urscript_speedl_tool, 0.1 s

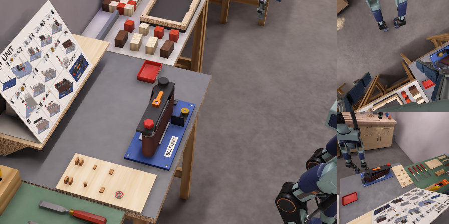R 409 1086 1635, 0 100 0, -56 0 -83, 138. Base. Camera 1400, 2 71 71, 100 -3 0

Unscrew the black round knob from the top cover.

speedl(in_tool([0.000, 0.000, 0.000, 0.00, 0.00, 0.00]), a=5)
rq_move(0)
set_base([0.011, 0.012, 0.02])
